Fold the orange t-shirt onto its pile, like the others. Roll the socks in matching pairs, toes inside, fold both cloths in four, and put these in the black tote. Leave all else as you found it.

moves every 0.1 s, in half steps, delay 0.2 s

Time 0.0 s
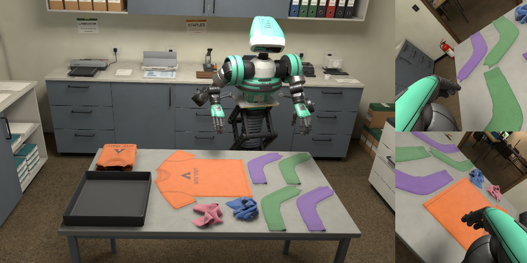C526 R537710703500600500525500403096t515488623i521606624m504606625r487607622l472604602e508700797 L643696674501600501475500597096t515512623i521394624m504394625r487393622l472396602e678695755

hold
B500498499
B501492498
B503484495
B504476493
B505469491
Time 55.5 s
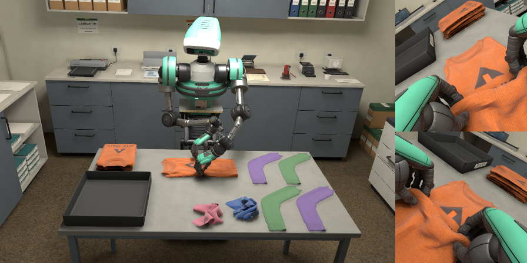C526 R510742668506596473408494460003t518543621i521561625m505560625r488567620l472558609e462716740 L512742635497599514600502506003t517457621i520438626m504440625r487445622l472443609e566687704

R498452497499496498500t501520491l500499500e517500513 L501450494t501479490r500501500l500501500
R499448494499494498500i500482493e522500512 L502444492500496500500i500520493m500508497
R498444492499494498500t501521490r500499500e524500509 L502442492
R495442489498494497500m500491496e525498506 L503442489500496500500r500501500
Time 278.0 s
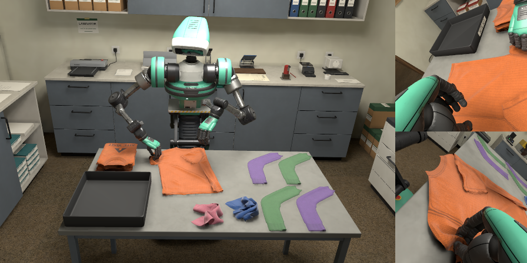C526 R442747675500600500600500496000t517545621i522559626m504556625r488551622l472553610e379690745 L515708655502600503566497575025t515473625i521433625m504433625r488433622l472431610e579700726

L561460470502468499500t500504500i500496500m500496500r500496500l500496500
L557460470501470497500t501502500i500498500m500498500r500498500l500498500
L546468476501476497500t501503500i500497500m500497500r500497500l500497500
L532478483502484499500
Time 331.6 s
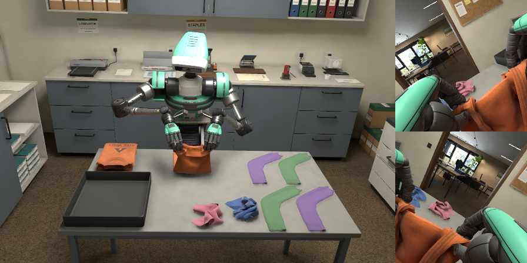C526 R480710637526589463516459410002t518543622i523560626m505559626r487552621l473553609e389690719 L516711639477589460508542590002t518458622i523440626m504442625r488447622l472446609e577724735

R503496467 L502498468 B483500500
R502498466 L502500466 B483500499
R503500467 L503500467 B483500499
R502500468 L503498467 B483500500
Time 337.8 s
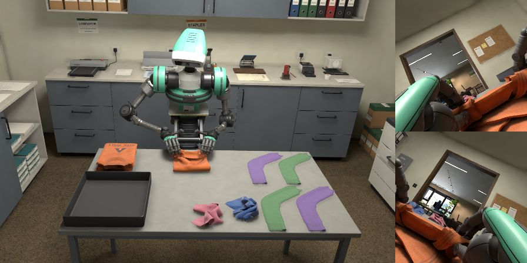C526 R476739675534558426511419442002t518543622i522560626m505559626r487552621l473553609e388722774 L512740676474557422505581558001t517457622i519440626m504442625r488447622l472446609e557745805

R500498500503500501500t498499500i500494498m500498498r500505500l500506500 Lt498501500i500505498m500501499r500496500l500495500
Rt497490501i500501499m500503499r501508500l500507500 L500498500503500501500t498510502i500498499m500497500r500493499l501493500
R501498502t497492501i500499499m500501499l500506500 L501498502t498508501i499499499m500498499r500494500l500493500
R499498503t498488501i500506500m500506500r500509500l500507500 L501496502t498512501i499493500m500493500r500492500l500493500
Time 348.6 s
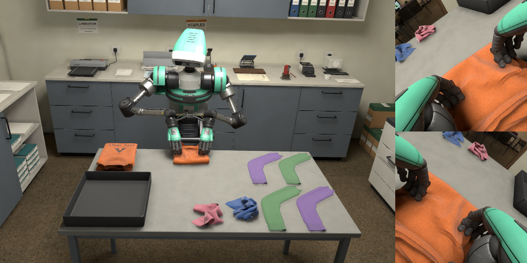C526 R477742689513599506517503402054t515512624i521582625m504581625r488582622l472585610e392704752 L510743690486599505507496600054t515488624i521419626m504419625r488418622l472416610e573728769

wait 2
R499500503t500497500i500503500m500503500r500503500l500502500 L499500503497498499500t500503500i500497500m500497500r500497500l501498500
R499500506497502499500i500502500 L500500507496498500500t500502500i500498500m500498500r500498500
R500500507t500495500i500505500m500505500r500505500l501502500e492496502 L501500509t500505500i500495500m500495500r500495500l500496500
R500500507497502499500t500498500i500502500m500502500r500502500l500502500 L501500506497498499500t500502500i500498500m500498500r500498500l500499500
R500500507497502499500t500494500i500505500m500505500r500505500l500503499 L501502506497498499500t500507500i499494500m500494500r500494500l500497499
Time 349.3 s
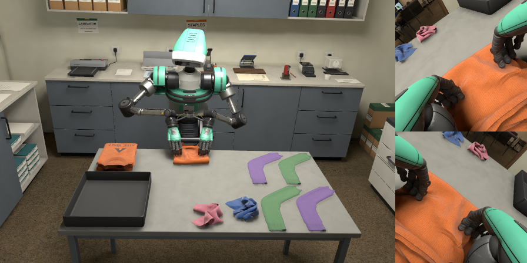C526 R477743689513599505517503401058t515510624i521584625m504584625r488584622l472586610e391704752 L510744691486599503506498600058t515489624i521417626m504417625r488417622l473414610e573729770

R500502507497502499500t500498500i500502500m500502500r500502500 L500502507t500503500i499498500m500498500r500498500
R500502507t500493500i500506500m500506500r500506500l500505498 L500502507498498501500t500507500i500494500m500494500r500494500l500494498
R500500507497500499500t500498500i500502500m500502500r500502500l499505498 L500502507t500502500i500497500m500497500r500497500l500497499
R500500507497502499500t500493500i500506500m500506500r500506500l499509497 L500500507497498499500t500506500i500493500m500494500r500493500l500495498
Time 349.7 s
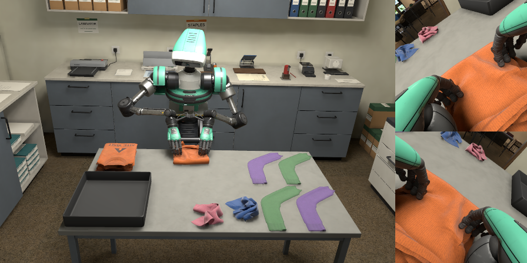C526 R477743691514599502515500401067t515506624i521588625m504588625r487589622l473587610e390704753 L510744692486599501505499600068t515495624i521412626m504412625r488412622l473410609e574729772

R500502507497502499500t500497500i500502500m500502500r500502500l499505498 L500500507496498500500t500503500i500497500m500497500r500497500l500498499
R500502507497502499500t500493500i500506500m501507500r500506500l500507497 L500502507t500507500i500494500m500494500r500494500l500495498
R501502509t500498500i500502500m501503500r500502500 L500502507497500499500t500503500i500498500m500497500r500497500l500498499
R501502509497502499500t500494500i500506500m500507500r500507500l500507497 L500502507497498499500t500506500i500494500m500494500r500494500l500495498
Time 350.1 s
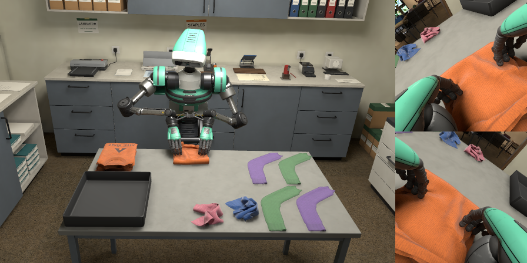C526 R477743692514599500514498401078t515500625i521593625m503593625r487594622l472593608e389704754 L510744694486599499504502600079t515500624i521406626m504407625r488406622l472405607e575730773

R500502507t500497500i500503500m500503500r500503500l499505498 L500502507t500503500i500497500m500496500r500497500l500497499
R500502507497500499500t500494499i500505500m500506500r500506500l499507497 L498502508497498499500t500505499i500495499m500494500r500494500l500495498
R500502507497502499500t500497499m500503500r500503500l499504498 L498502508496498500500r500496500
R500502507496502500500t500495499i500505499m500506500r500506500l500505497 L500504507t500505499i500495499m500494500r500494500l500496498
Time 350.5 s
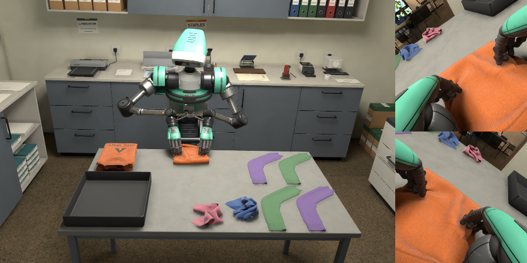C526 R477744693514599498513497401091t515494625i521599625m504600625r487600622l473598605e389705755 L510745695486599497503503600091t515506625i521399626m504401625r488400622l472400605e575731775

R499502506t500496499i500504499 L501504506498500501500t500504499
R498502504
Lm500498500
Rl499502499
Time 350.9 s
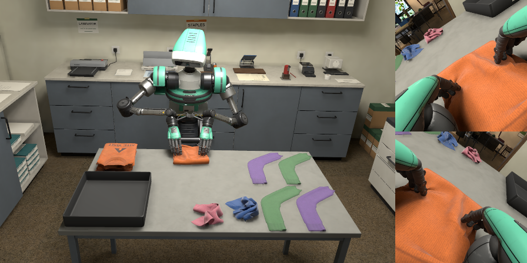C526 R476744695514599496512494401096t515488623i521606624m504606625r487606622l473602603e388705756 L510745697486599495502506600096t515512623i521396625m504394625r488393622l472396602e576731777

hold
hold
hold
hold
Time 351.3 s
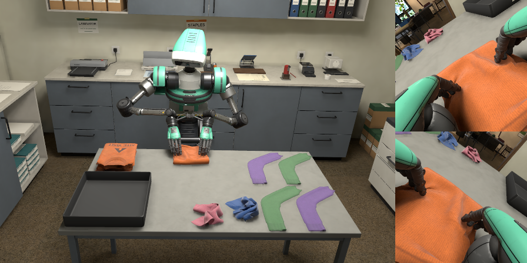C526 R476744695514599496512494401096t515488623i522606624m504606625r487607622l472604602e388705756 L510745697486599495502506600096t515512623i521396625m504393625r488393622l472396602e576731777

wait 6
R500490500497500499500t500502501i500499501r500496500l500498501 L501490502496500500500t500499501i500499500m501501500r500501500l500501500
R499480503492498498500t500508502i499496501m500498500r500494500l500496502 L502480503491502501500t500496501i500502500m500503499r500503500l500502501
R498470504487496498500t500520504i499490503m500493501r500494500l500496502 L505472504488504500500t500492502m500501500r500507500l500504502
R498466504485494498500t501531504i499483504m500488501r500495500l500496502 L505466504486506499500t500485504i500505502m500502501
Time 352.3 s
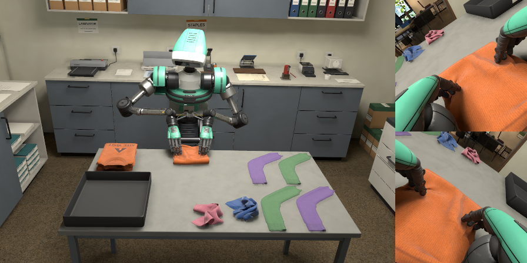C526 R476742695515599493513491401096t515490624i521604625m504606625r487603622l472602604e387705756 L510743697485599491503509600096t515512623i521397625m504395625r488395622l473399604e577731778

R497462502483494496500t501528502i500485503m500490500 L507462503484506500500t501477503i500509503m500505501r500504500l499501500
R497464502485494498500t500489497i500503498m500500499r500499500l500501499 L507462503484506500500t500500499i500503500m500505500
R497470502487494498500t500482498i500509498m500502499r500496500l500498501 L507470503487506501500
R498478501492496498500t500479497i500509497m500503499r500501500l501499501 L504480502491504501500t500510499i500497499m500500499
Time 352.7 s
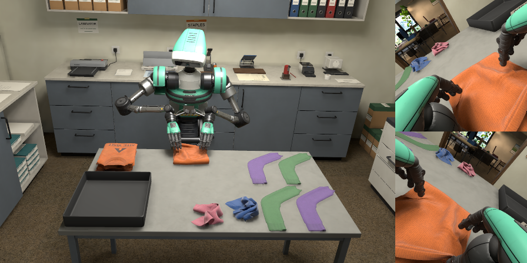C526 R476736695517597484516481403057t516519628i521588628m504595626r487598622l472598605e384703758 L511737697485597482506519598077t515493627i521403627m504399626r488400622l473404606e579730779

Rt500491498m500501500 L501490502t500505499i500498499m500501500
R500498500l500501500
R500500500500500500500
hold
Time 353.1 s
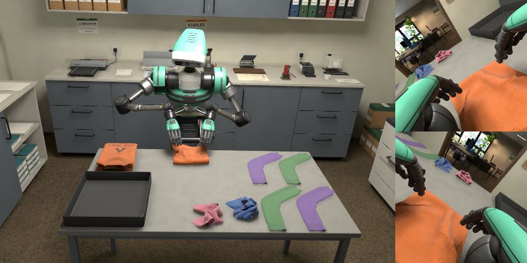C526 R476732695518596479518476405088t515496624i521598625m504599625r487599622l472598606e382702759 L512733697484596477509524597088t515504625i521402625m504401625r488401622l473405607e582730780

L500498500
B499500500
B491500500
B476499500
B460498501
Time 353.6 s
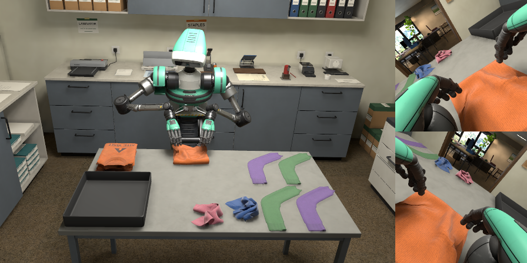C526 R476733696518596480518476405088t515495624i521598625m504599625r487599622l472598606e382702761 L512733698484596478509524597088t515505624i521402625m504401626r488401622l473405607e582730782

B451497501
B450497501
B457498500
B471499500
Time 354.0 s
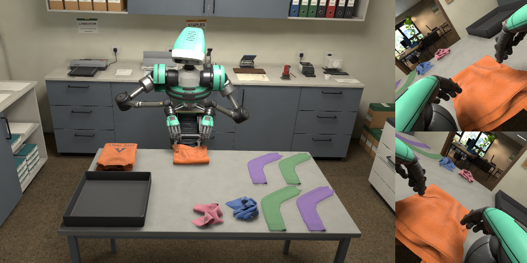C526 R474731716518596479519476405088t515495624i521598625m504599625r487599622l472598606e381702779 L510732718484596477508524597088t515505624i521402625m504401626r488401622l473405607e580730801

B488499500
hold
hold
R501500497500500500500
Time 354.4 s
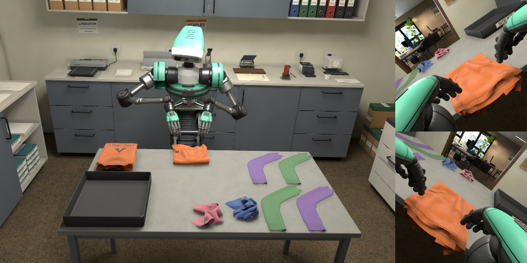C526 R473732723518596479519476405088t515495624i521598625m504599625r487599622l472598606e380702787 L509733725484596477508524597088t515505624i521402625m504401626r488401622l473405607e579730809

hold
hold
hold
hold
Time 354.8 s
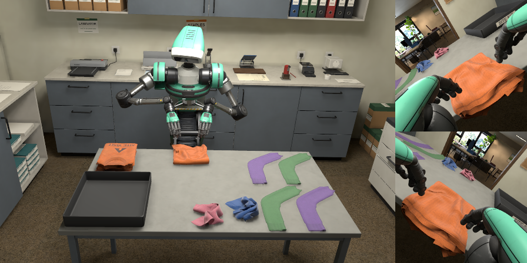C526 R473732723518596479519476405088t515495624i521598625m504599625r487599622l472598606e380702787 L509733725484596477508524597088t515505624i521402625m504401626r488401622l473405607e579730808

hold
hold
R500502504493500500500 L501502506493500500500
R501506509486500497500t500501500i500499500m500499500r500499500 L502506511485500502500i500501500m500501500r500501500
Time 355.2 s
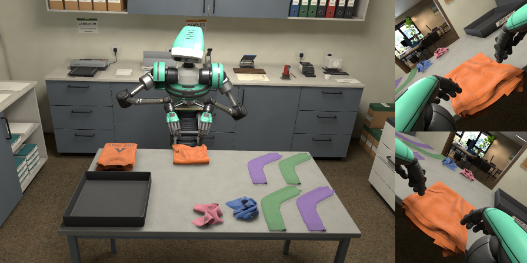C526 R473732723518596479519476405088t515495624i521598625m504599625r487599622l472598606e380702787 L509733725484596478508524597088t515505624i521402625m504401626r488401622l473405607e579730808

R500512516478500495500 L501512513478500502500
R502516518474500495500m499500500l501500500 L502514515473500502500t500499500r500501500
R500518516471500494500m500499500l501500500 L502518515471500502500m500501500
R501520513471500494500t500501500i500499500r500499500l500499500 L504520514471500502500i500501500m500501500r500501500l499498499
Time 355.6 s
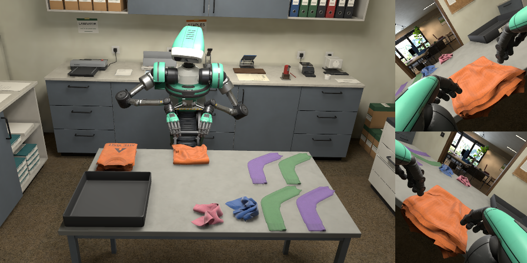C526 R474734725521591465518462409087t515496624i521597625m504598625r487598622l472598606e378705792 L510735727483591463508538592087t515505624i521403625m504402626r488402622l473405607e582731817

R501522513471500494500l499500500 L503522512469500503500t500499500m500501500
R500524512471500494500r500499500l499500500 L501524509470500504500t500499500i500501500m500501500r500502500
R500524507471500494500t500501500m500499500l500499500 L501526506472498503500m500501500r500501500
R499526506471500494500t500501500i500499500m500498500r500498500l500502499e503522524 L503524505471498502500t500499500i500501500m500502500r500501500l500498499e480514559
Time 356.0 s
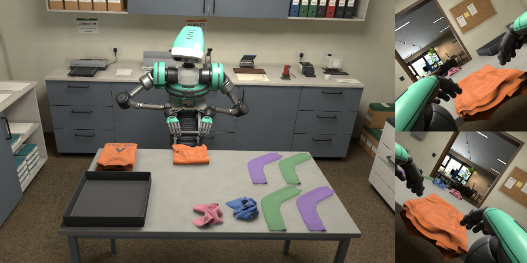C526 R474738727524582449516445418085t515497624i521596625m504597625r487598622l472597606e377709797 L510739728481582446507556583085t515503624i521404625m504403625r488402622l473406607e584732828

R500528504471500494500l500499501e505522520 L502526503469500503500r500501500
R499528503470500493500t500501500i500498500m500498500 L501528502469500503500t500498500i500501500m500502500r500502500
R500528500472500493500t500501500 L501528502471498502500t500495501i500503501m500501500
R500526500474500495500r500501500l500501499 L502528499475498501500t500499500i500501500r499500500l499498499e425524558
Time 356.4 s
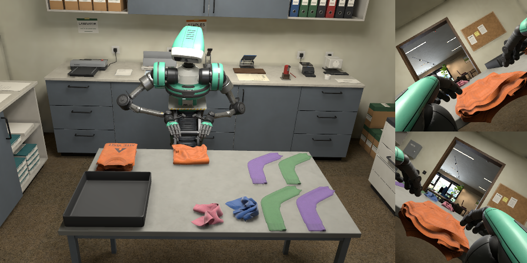C526 R474744727528566430513426434082t515498624i521595625m504595625r487596622l472597606e377716804 L510744729479566428505575566082t515502624i521405625m504405625r488404622l473406608e577737845

R499526498476500496500t500501500m500499500r500499500l500499500 L503530498477498500500t500498500i500502500r500501500e447514532
R501528497478500495500 L502532496478500499500t500494500i500503500m500502500e483506503
R501528494479500496500t500501500i500499500m500499500l500499501 L500530496479500501500t500499500i500501500m500501500e522498475
R502524496482500497500r500499500 L499522494480500503500t500502500i500499500l499497499e535494462
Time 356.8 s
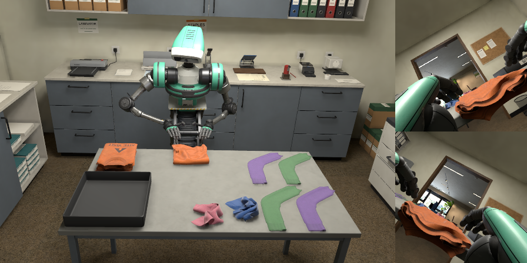C526 R474748727530553421510416447080t515499624i521594625m504594625r487596622l472596606e380719806 L511750728479554418504584554078t515499625i521407625m504405625r487405622l473408608e566740853

R501518497485500498500 L500514496483502503500e528494466
R499510498 L499508498491502501500e515496479
R499504498497500499500 Le505498492
hold
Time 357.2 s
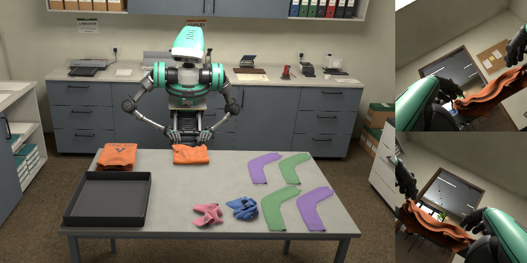C526 R474753725531542415508410458079t515500624i521593625m504594625r487594622l472595607e383723806 L510754727478542412504590543078t515499625i521407625m504406625r488406622l472406607e571739847

L500500500500500500500
hold
Ri500501500 Lt500501500
R499498491494500499500 L495498489493500500500
R499498479486500497500t500499500m500501500r500501500l500501499 L490498476487500501500t500502500i500498500m500499500r500499500l500499499
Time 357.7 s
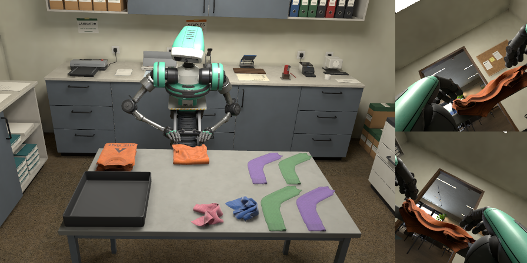C526 R474753725531542415508409458078t515500624i521593625m504594625r487594622l472595607e384724806 L510754727478542412504591542078t515499625i521407625m504406625r488406622l472405607e572739846

R501500467479500496500 L486498462480500503500
R501500460475500494500t500498500i500502500m500502500r500502500l500502499 L484498456473500502500t500502500i500498500m500498500r500498500l500498499
R500498458474500495500 L489498455472500503500
R500498462474500495500 L493498458473500502500
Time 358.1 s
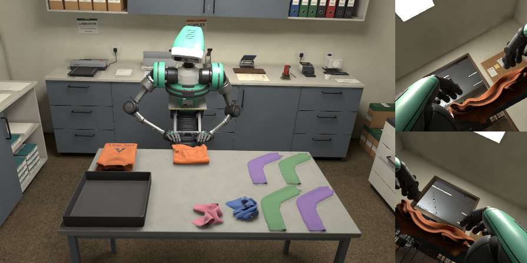C526 R474752719532528410505404472081t515499624i521595625m504595625r487595622l473593608e389726802 L508753720478528407503596528082t515502625i521405626m504405625r488405622l473407608e570741835

R501498464478500495500 L497496460479500501500
R501496464483500496500t500501500i500499500m500499500r500499500l500502499 L500496462484500500500t500499500i500501500m500501500r500501500l500498499
R501496471487500498500 L504496472487500501500t500497500
R500496484489500497500t500502500i500497500m500498500l500499501 L503494486487500501500t500499500l500501501
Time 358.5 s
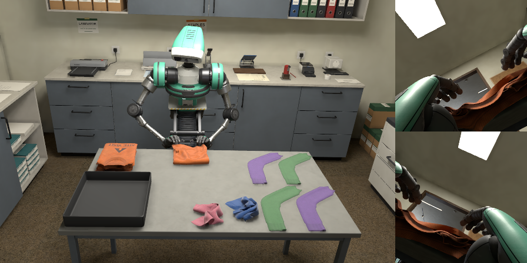C526 R474751710533512406502401488083t515498624i521596625m504595625r487596622l473595607e396728797 L507752711477512403501599512083t515502625i521404626m504405625r488404622l473405607e566741822

R499494503492500498500t500503500m500499500r500497500 L501492502491500501500r500503500
R498488513494502499500t500510501i500494501m500497500r500493500l500497501 L498488513496500500500t500492501i500505501m500503500r500506500l500503501
R498486515496502500500t500504500i500495500m500496500r500497500l500497501 L500488516497500499500t500500499i500501500m500501500r500501500l500503501
R499486510497500499500t500503500i500495500m500495500r500496500l500496501 L502488511t500496500i500506500m500505500r500504500l500504501
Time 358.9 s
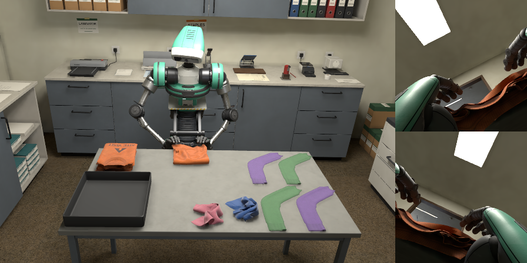C526 R474750709533506406501400494077t515501624i521593625m504594625r487594622l473593608e399729796 L507750710477505403500600505081t515501625i521405626m504405625r488406622l473407608e564741819

R500488504500500500500t500502499i500496500m500495500r500496500l500496501 L500488504t500499499i500507499m500505500r500504500l500504501
R500488500503500501500i501495500m500495500l500495501 L498488501503500501500t500494500i500504500m500506500r500506500l500505501
R500488500506500501500t500504500i501495500m500495500r500496500l500495500 L500488500504500500500t500496500i500504500m500505500r500504500l500504500e501504513
R500490500506500501500t499505500i500495500m500495500r500495500l500495500 L501488502504500500500t500495500i500505500m500505500r500505500l500504500e501504513
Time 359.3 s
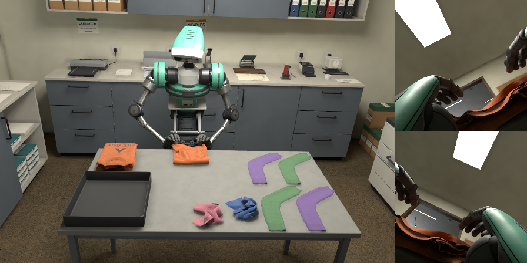C526 R474747711532505405501400495064t516507624i521586625m504587625r488587622l473587609e396728797 L507748711477505403501600505068t515495624i521414625m504412625r488412622l473413609e566740821

R499492503t500505500m500495500r500495500 L498490501504500500500t500496500i500504500m500505500r500505500
R501494502503500501500t500505500i500497500m500499500r500493500l500496500 L500494500t500496500i500504500m500505500
R500496500t501512499i500493499m500497499r500493500l500496500 L500498500t500496500l500501500
Rt500501500i500499500m500499500r500498500l500499500 Lt500494500i500504500r500505500l500505500
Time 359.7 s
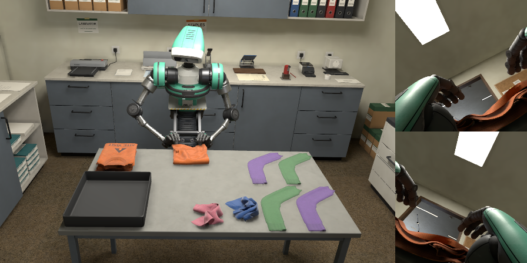C526 R474745711532508406502400492054t515512624i521581625m504582625r488581622l473582609e394727797 L507746712477508403501600508057t515490624i521418626m504418626r488418622l473417609e567741823

Ri500502500r500502500l500503500 Lt500499500i500501500r500501500l500501500
Lt500499500l500499500
R500500500
hold
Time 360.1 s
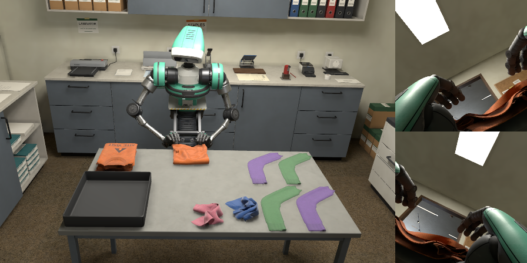C526 R474745711532509406502400491051t515514624i521580625m504581625r488580622l473583609e394727797 L507746712477508403501600508052t515487624i521420626m504420626r488420622l473418609e567741823

hold
Le517490485
Le531480470
Le536474459
L500500500e533472459
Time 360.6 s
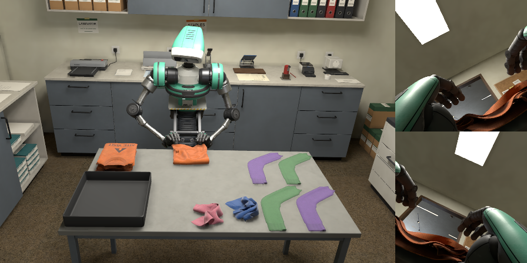C526 R474745711532509406502400492052t515514624i521580625m504581625r488580622l473583609e394727797 L507746712477508403501600508052t515487624i521420626m504420626r488420622l473417609e568740822

Le529470456
Le525468457
Le522468456
Le519468455
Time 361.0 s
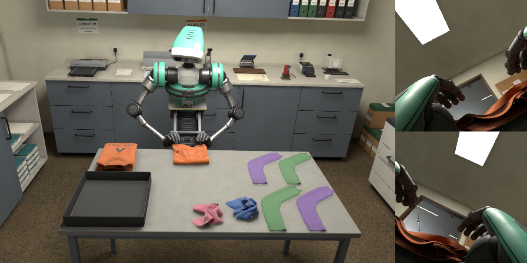C526 R474745711532509406502400491052t515514624i521580625m504581625r488580622l473583609e394727797 L507746712477508403501600508052t515487624i521420626m504420626r488420622l473417609e576733811

Le512476467
hold
hold
hold
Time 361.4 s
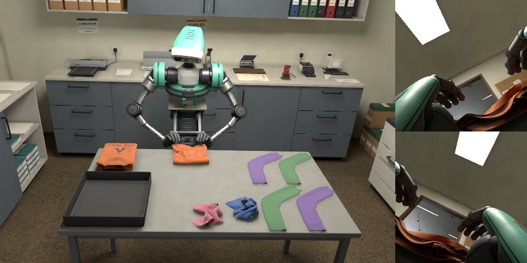C526 R474745711532509406502400491052t515514624i521580625m504581625r488580622l473583609e394727797 L507746711477508403501600508052t515487624i521420626m504420626r488420622l473417609e578728804

hold
hold
R499496498506498501500i500499500m500499500l500499500 L499496498507500500500m500501500
R500494496513498502500t500501500i500498500m500497500r500499500l500498500 L500492496513502499500t500498500i500501500m500502500r500502500l500502500
R500490493518496503500t500504500m500499500r500495500l500495500 L501490494518504498500t500496500i500503500r500506500l500506500
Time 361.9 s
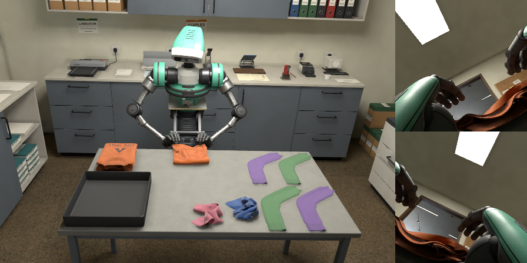C526 R474745711532509406502400491052t515514624i521580625m504581625r488580622l473583609e394727797 L507746711477509403501600509052t515487624i521420626m504420626r488420622l473417609e578728804

R500490493521496504500t500502500i500498500m500498500r500498500l500498500 L500490493523504500500t500498500m500502500r500502500l500501500
R499490491522496505500t500504500i500498500r500495500l500495500 L500492493525504499500t500497500r500505500l500504500
R500492493524496504500t500509499i500495500m500497500r500496500 L500492493525504499500t500491499i500504499m500504499r500505500l500505500
R500492493524496504500t500501500i500499500m500499500r500498500l500498500 L500492493525504499500t500499500i500501500m500501500r500502500l500503500
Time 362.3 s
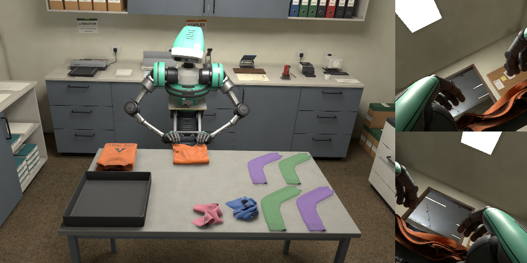C526 R474744709534523409504403477047t515516624i521578625m504579625r488577622l473579609e390725798 L507744710475523406502597524047t515484625i521423626m504422626r488423622l473421609e583726805

R500494493524496504500t500507499i500496499m500497499r500497500l500497500 L500494493525504499500t500494499i500505499m500503499r500504500l500504500
R500496493524496504500t500499500i500498500m500498500r500500499l499500500e481478495 L501496494523504500500t500501500i500501500m500502500r500499500l500499500e520480497
R501496494524494504500t500503500m500499500r500497500l500497500 L501498494523506500500t500496500i500502500m500501500r500502500l500502500
R500498496525494503500t501511498i500494500m500497500r500497500 L500498496525506499500t501488498i500505500m500503500r500502500l500502500
